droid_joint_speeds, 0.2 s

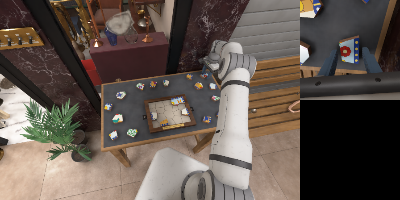R joints -11 70 50 0 60 -127, 779 134 23, 1 0 -100, 67 74 0, 48. Torso joints 501. Base. Head 26 57. Camera -13 181 739, 49 24 -84, 44 -90 0

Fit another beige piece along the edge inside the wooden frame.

[0.00, 0.02, -0.03, 0.00, 0.01, -0.02, 0.71, 0.000, 0.000, 0.000, 0.00, 0.00, 0.00]
